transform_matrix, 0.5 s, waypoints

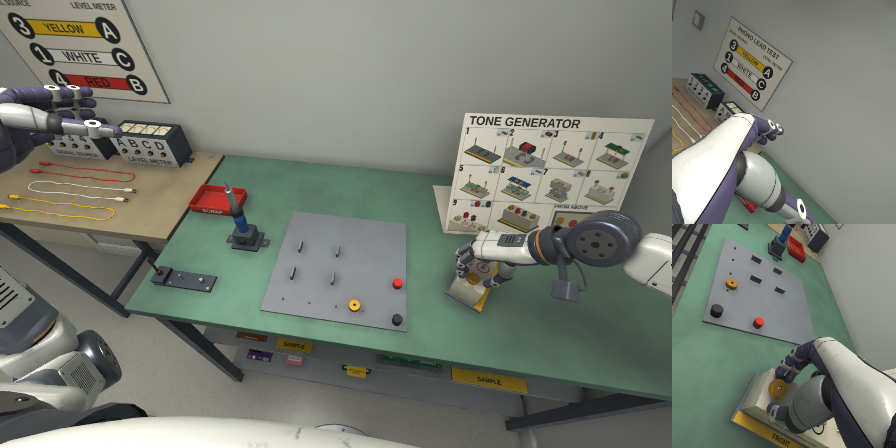R 462 -230 931, 0 0 -100, 46 89 -1, 33, tips 15 22 124, 24 71 126, 6 70 125, -10 40 66, -21 39 59. L 442 400 1248, 76 -56 -33, -61 -79 -6, 96, tips 15 12 123, 21 -106 124, 4 -106 125, -13 -107 122, -28 -104 102. Base. Camera 126 12 1447, 64 10 -76, 15 -99 0
right matrix: -0.890 0.456 -0.003 0.462 0.456 0.890 -0.005 -0.230 0.001 -0.006 -1.000 0.931; gripper: 0.033; thumb: 0.015 0.022 0.124; index: 0.024 0.071 0.126; middle: 0.006 0.070 0.125; ring: -0.010 0.040 0.066; little: -0.021 0.039 0.059
left matrix: 0.229 -0.607 0.761 0.442 -0.250 -0.792 -0.556 0.400 0.941 -0.063 -0.333 1.248; gripper: 0.096; thumb: 0.015 0.012 0.123; index: 0.021 -0.106 0.124; middle: 0.004 -0.106 0.125; ring: -0.013 -0.107 0.122; little: -0.028 -0.104 0.102
base: 0.000 0.000 0.000

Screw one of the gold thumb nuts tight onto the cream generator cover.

right matrix: -0.878 -0.479 0.001 0.462 -0.479 0.878 -0.002 -0.229 0.000 -0.002 -1.000 0.930; gripper: 0.034; thumb: 0.015 0.022 0.125; index: 0.023 0.071 0.126; middle: 0.006 0.071 0.125
left matrix: 0.229 -0.607 0.761 0.443 -0.250 -0.792 -0.556 0.400 0.941 -0.063 -0.333 1.247
